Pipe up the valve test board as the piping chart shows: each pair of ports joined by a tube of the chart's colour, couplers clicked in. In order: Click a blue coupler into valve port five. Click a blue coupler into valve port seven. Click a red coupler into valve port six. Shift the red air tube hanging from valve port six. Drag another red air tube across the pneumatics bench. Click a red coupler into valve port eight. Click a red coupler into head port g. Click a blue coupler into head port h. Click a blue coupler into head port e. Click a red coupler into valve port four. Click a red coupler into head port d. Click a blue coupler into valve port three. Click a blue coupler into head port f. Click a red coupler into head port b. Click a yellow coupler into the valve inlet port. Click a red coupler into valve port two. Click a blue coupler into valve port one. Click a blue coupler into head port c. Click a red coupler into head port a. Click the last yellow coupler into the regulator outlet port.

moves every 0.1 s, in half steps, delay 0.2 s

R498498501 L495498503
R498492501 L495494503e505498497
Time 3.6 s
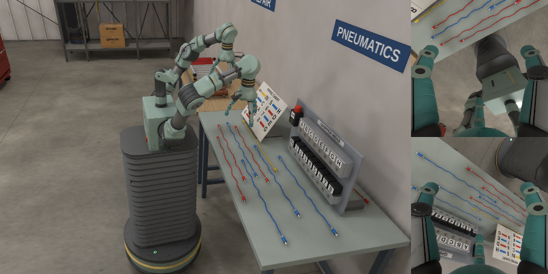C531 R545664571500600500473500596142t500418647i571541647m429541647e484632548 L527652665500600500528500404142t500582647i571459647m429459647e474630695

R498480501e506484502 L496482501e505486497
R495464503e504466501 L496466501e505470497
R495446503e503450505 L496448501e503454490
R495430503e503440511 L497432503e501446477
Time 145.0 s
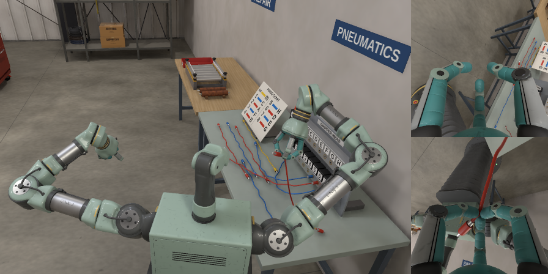C531 R570660484470591470566497425003t500490631i507506632m494505632e623634447 L403695532507579561509438578031t500524647i520488647m480489646e357675446

B505506492
B504505494
B503503497
hold
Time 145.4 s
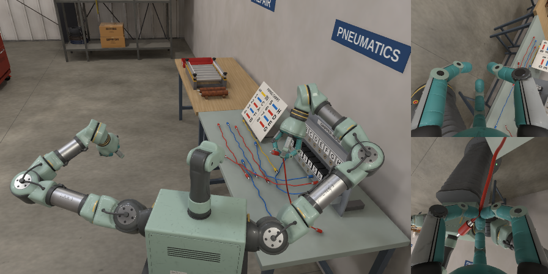C531 R569660485470591471564497423003t500490631i507506632m494505632e621634446 L403696537509579561511439578031t500524647i520488647m480489646e355675452

B501501499
B502502497
B503503496
B503504495
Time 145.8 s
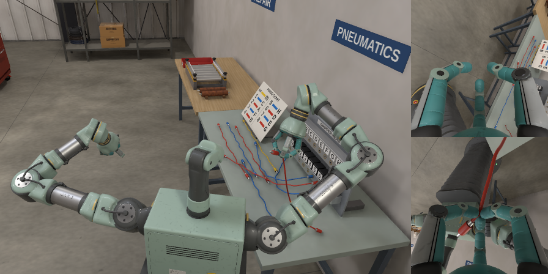C531 R569660484469591471564497423003t500490631i507506632m494505632e621634446 L404695538509579561511438578031t500524647i520488647m480489646e355675453

B504504494
B506505492
B507506491
B507507491
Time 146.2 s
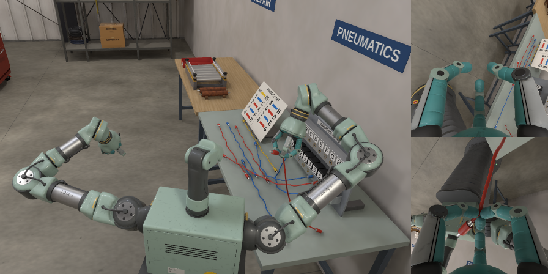C531 R569660485469591471563497422003t500490631i507506632m494505632e620634446 L404695541510579561512438578031t500524647i520488647m480489646e354675458

B507507490
B508508489
B508508489
B508508489
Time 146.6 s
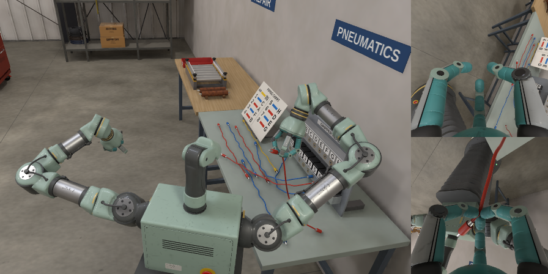C531 R569660487468591472560497420003t500490631i507506632m494505632e619634446 L406695547512579560514438578031t500524647i520488647m480489646e353675465

B508507489
B508507490
B507507491
B507506491
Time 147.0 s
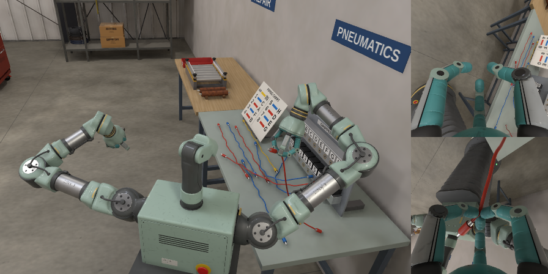C531 R568660488467591473558497418003t500490631i507506632m494505632e617634446 L407695553514579560517438577031t500524647i520488647m480489646e352675473

B506506492
B505505493
B504504494
B503503495
